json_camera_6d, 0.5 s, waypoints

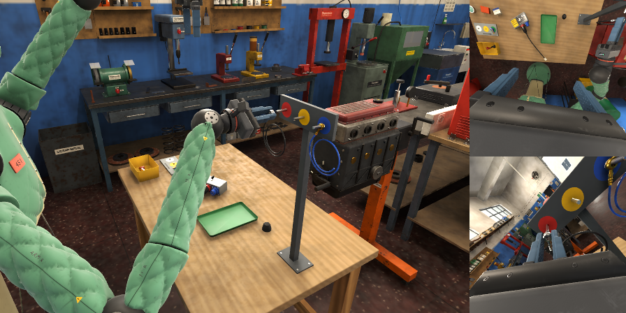R 105 -131 929, 86 -22 45, 42 82 -39, 16. L -134 -393 966, 0 90 45, 35 42 -84, 110. Camera 865, 0 -90 -44
{"right": {"position": [0.105, -0.131, 0.929], "rotation": [0.286, -0.527, -0.801, 0.416, 0.821, -0.391], "gripper": 0.016}, "left": {"position": [-0.134, -0.393, 0.966], "rotation": [0.936, -0.154, 0.317, 0.352, 0.418, -0.837], "gripper": 0.110}}

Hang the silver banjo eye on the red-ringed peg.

{"right": {"position": [0.112, -0.132, 0.932], "rotation": [0.286, -0.527, -0.800, 0.416, 0.821, -0.392], "gripper": 0.000}, "left": {"position": [-0.135, -0.393, 0.966], "rotation": [0.936, -0.153, 0.317, 0.352, 0.418, -0.838], "gripper": 0.110}}
